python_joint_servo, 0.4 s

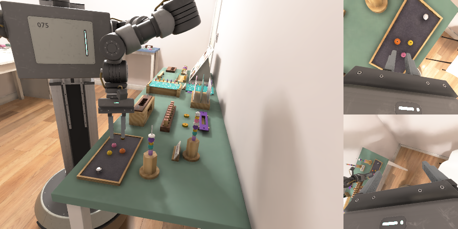R joints 7 115 28 142 -52 12 -17, 415 -338 340, 63 29 -72, 14 -95 -27, 110. L joints 108 19 -118 130 -65 -21 6, 465 142 55, 34 -6 -94, -18 -98 -1, 25. Torso joints 674. Base. Camera 1043 57 407, -82 39 -42, 39 91 9
right.servo_j([0.125, 2.011, 0.482, 2.474, -0.912, 0.217, -0.297])
right.gripper.move(0.110)
left.servo_j([1.878, 0.327, -2.063, 2.261, -1.133, -0.360, 0.113])
left.gripper.move(0.025)
torso.move(0.674)
base.move(0.000, 0.000, 0.000)

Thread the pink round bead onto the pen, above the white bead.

left.servo_j([1.860, 0.299, -2.066, 2.277, -1.139, -0.385, 0.145])
